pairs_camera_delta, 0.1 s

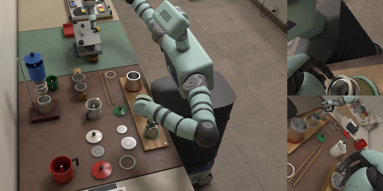R -270 -360 1651, -4 71 71, 20 70 -69, 36, tips 13 6 95, 13 73 95, 5 37 62. L 43 136 1426, -11 77 63, -55 48 -69, 28, tips 13 -12 91, 14 -66 92, 5 -38 52. Base. Camera 1177, 4 -71 -70

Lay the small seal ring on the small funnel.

R: position x=+0 y=+0 z=+0 grip=+1 thumb thumb_x=+0 thumb_y=-1 thumb_z=+0 index index_x=+0 index_y=+0 index_z=+0 middle middle_x=+0 middle_y=+0 middle_z=+0 | L: position x=-1 y=+2 z=+0 rotation rx=+0.1 ry=+0.1 rz=+0.0 grip=-15 thumb thumb_x=+0 thumb_y=-7 thumb_z=-1 index index_x=+1 index_y=+7 index_z=-2 middle middle_x=+0 middle_y=+0 middle_z=+0 | base forward=+0 left=+0 turn_left=+0.0
